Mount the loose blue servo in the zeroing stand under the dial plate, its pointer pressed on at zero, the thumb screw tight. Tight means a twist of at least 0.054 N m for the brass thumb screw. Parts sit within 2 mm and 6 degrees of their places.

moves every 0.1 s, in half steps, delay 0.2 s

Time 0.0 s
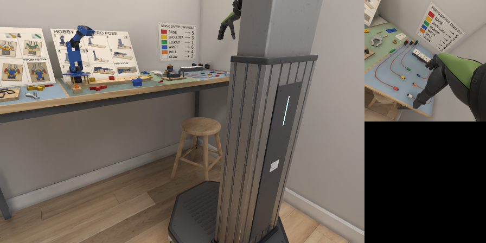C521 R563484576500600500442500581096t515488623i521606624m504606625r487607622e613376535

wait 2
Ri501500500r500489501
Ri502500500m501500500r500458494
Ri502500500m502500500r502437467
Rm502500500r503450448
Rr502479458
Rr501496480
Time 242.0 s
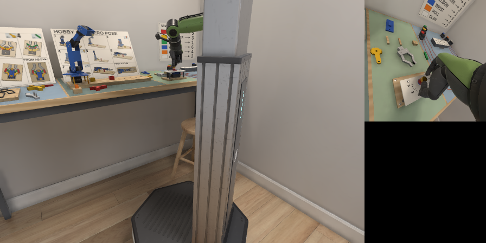C521 R486525545500600498507502600010t518529607i517565608m506543574r490540566e555455510

R496502500496386499500
R496502500496386499500
R496502500500386502500
R498498498505394509500
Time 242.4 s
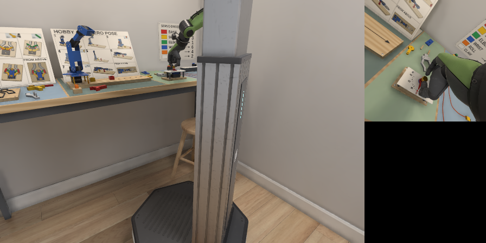C521 R485525545503600499433503574010t518529607i517565608m506543574r490540566e559431526

R502496500503432510500
R502496500500472504500
R500500500500496500500
hold
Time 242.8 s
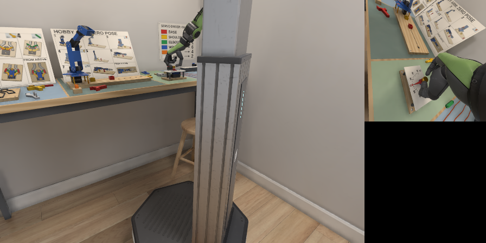C521 R484525545499600503401499514010t518529607i517565608m506543574r490540566e553420535

hold
hold
hold
Rt500505500i501494500
hold
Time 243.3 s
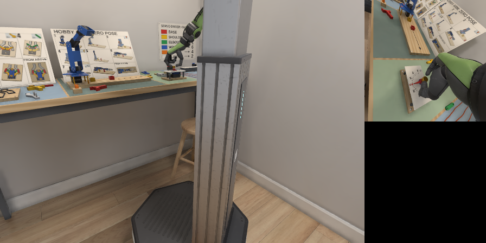C521 R484525545499600502401499512010t518529607i517565608m506543574r490540566e553420536

Ri501494500
Rt499500500i501494500
Rt500499499i500498498
Rt500502498i500496497m500500498r500500498
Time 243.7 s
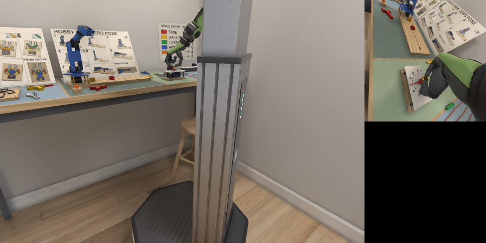C521 R484525545499600502401499512004t518533607i518560609m506543574r490540566e553420535

Rt501505497i501496496m500500497r500500497
Rt500503499i500498499m500500497
R500502500498524496500m500500497r500500497
R500502502495566493500t500502498i501496498m500500497r500500497
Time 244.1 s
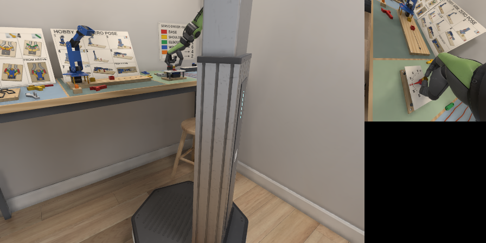C521 R484525545499600502401499512004t518533606i518559608m506544572r490540564e553420536

R502500502495600493500m500500497
R504500501500612498500t501503498i501495498m500500497r500501497
R506500499502614502500
R506500497502614504500m500500497r500501498
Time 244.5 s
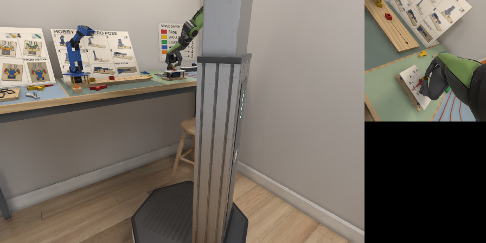C521 R484525545504600499418504558004t518533606i519559607m506544568r490540560e555424532

R504500498500614502500
R500502500498614500500m500500497r500501498
R500500500498614500500
R502500500498614498500
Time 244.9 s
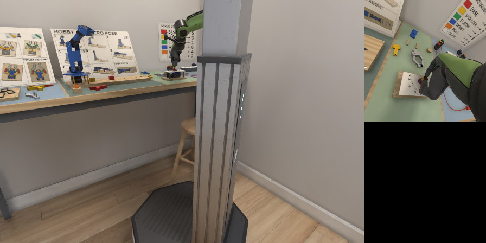C521 R485525544500600498485502599004t519533606i518559608m506544565r490541558e559445516

R502500500502616500500m500501499r500501499
R502500498506616501500
R500500498510590499500
R500500498506546499500
